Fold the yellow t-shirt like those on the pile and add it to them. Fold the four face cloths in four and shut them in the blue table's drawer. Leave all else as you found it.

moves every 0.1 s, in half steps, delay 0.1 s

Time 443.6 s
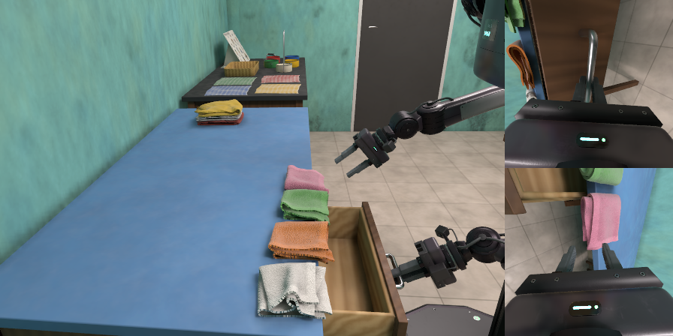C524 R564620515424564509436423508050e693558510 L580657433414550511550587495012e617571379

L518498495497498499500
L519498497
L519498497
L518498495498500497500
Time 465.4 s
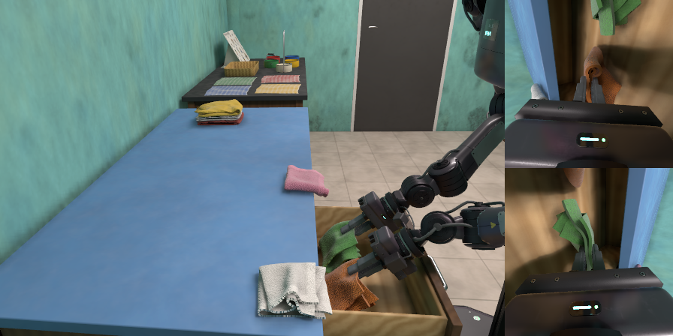C524 R557646464423563509438422508011e670569491 L552646423422562509562578492009e629564356

L503500501499500498500
hold
hold
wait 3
R508500502499500494500 L507498505499500494500
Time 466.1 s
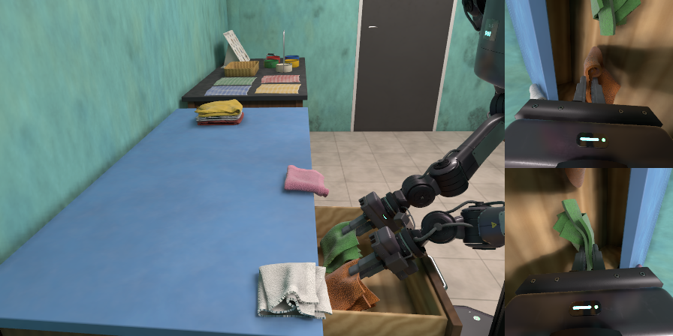C524 R557646464423563509438422508011e670569491 L552646423423563509562578492009e629564356

R515500506499500487500 L514496508499500489500
R520500507500500484500 L517496511498498485500
R522500506498500483500 L518498513498498483500
R523502505498500480500 L521498513498500483500
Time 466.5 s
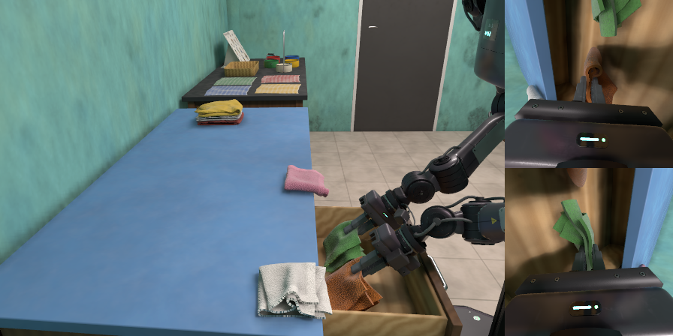C524 R560646465428569509431428508011e672568491 L555645425428569508569572492009e629563355

R523502508497500479500 L526498513498500480500
R524504507496500477500 L526500513499500478500
R526506506498500476500e500500504 L525502512498500476500
R525506504497500474500e492506514 L526504511497500474500
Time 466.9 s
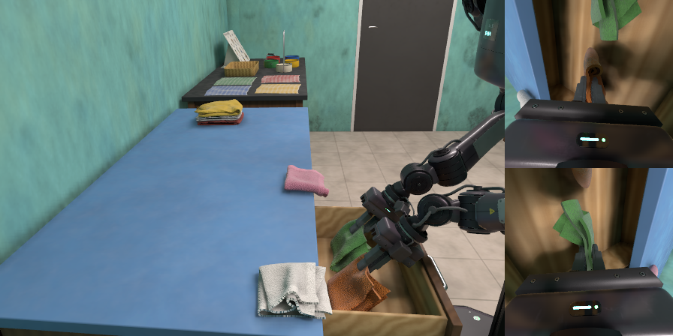C524 R565646466440580507421439509011e673568492 L560645428439579507578562491009e630563354

R523506505497500474500 L527506508496500472500
R523506504498500476500 L524506507495500475500
R521506505496500477500 L522506506496500477500
R518506504496500480500 L521506505498500480500
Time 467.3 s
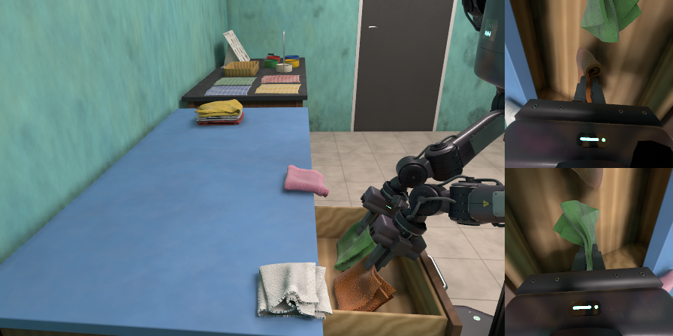C524 R570648467455589506412454510011e671569492 L565647429454589505588546490009e632564356

R515506503498500483500 L517504502498500485500
L510502501499500489500
hold
hold
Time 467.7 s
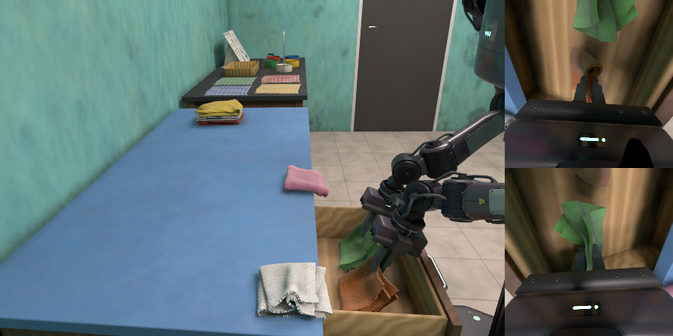C524 R572649467463593504408463511011e670569492 L568648429463593504592537489009e634565357

L503500501
hold
hold
hold
L503500501
hold
hold
L503498501
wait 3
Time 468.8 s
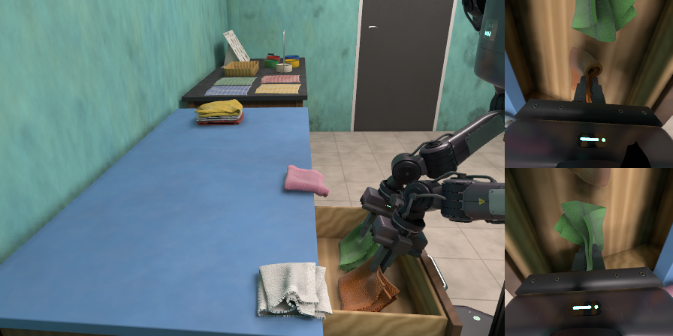C524 R572649467463593504408462511011e670569492 L568648429463593504592537489009e634565357

R507504501499500494500 L504504500500500496500
R510508501499500489500 L506510499500500491500
R511512503499500487500 L508516498498500488500
R511516503499500487500 L510518497498500488500
